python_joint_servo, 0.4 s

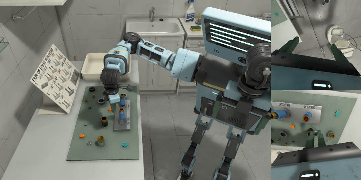R joints 58 102 -30 117 99 -87 60, 358 -502 167, 0 0 -100, 64 77 -1, 13. L joints 150 10 -76 76 119 -115 76, 431 23 450, 0 0 -100, 0 100 0, 110. Torso joints 398. Base. Camera 931 -20 912, -65 -40 -64, -52 85 0
right.servo_j([1.018, 1.773, -0.527, 2.035, 1.733, -1.517, 1.050])
right.gripper.move(0.013)
left.servo_j([2.618, 0.175, -1.319, 1.320, 2.077, -2.008, 1.333])
left.gripper.move(0.110)
torso.move(0.398)
base.move(0.000, 0.000, 0.000)

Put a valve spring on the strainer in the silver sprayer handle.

right.servo_j([1.087, 1.985, -0.705, 2.193, 1.822, -1.335, 1.161])
right.gripper.move(0.010)
left.servo_j([2.619, 0.174, -1.319, 1.318, 2.076, -2.008, 1.331])
